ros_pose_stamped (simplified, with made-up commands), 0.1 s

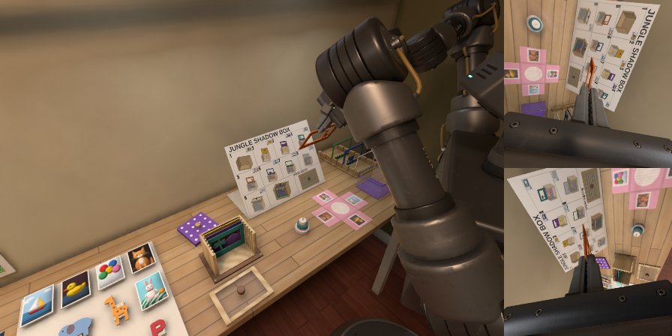R 427 -211 376, 58 9 -81, -79 33 -52, 1. L 456 -134 382, 48 -21 -85, 79 -33 53, 1. Base. Camera 202 577 721, 50 -67 -55, -82 -57 -5
right_pose: {position: {x: 0.4273, y: -0.2113, z: 0.3765}, orientation: {x: -0.563, y: 0.768, z: -0.143, w: 0.271}}
right_gripper: {position: 0.0014}
left_pose: {position: {x: 0.4557, y: -0.1343, z: 0.3819}, orientation: {x: 0.801, y: 0.533, z: 0.149, w: 0.229}}
left_gripper: {position: 0.0012}
base: {forward: 0.0000, left: 0.0000, turn_left: 0.000}

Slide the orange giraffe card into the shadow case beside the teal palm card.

right_pose: {position: {x: 0.4270, y: -0.2106, z: 0.3763}, orientation: {x: -0.564, y: 0.767, z: -0.143, w: 0.271}}
right_gripper: {position: 0.0184}
left_pose: {position: {x: 0.4559, y: -0.1342, z: 0.3820}, orientation: {x: 0.800, y: 0.534, z: 0.150, w: 0.229}}
left_gripper: {position: 0.0002}
